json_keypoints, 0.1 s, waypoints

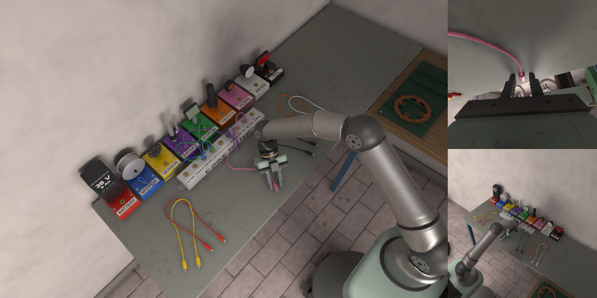R 523 55 17, -53 30 -79, -49 -87 -1, 28. Camera 277 479 1117, 39 -32 -86, -72 -69 -7
{"arm": {"points": [586.8, 18.4, 111.4, 534.3, 75.7, 16.9, 511.0, 33.7, 16.6]}}

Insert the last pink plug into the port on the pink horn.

{"arm": {"points": [586.9, 18.8, 111.6, 527.8, 63.6, 16.7, 518.0, 46.1, 16.7]}}
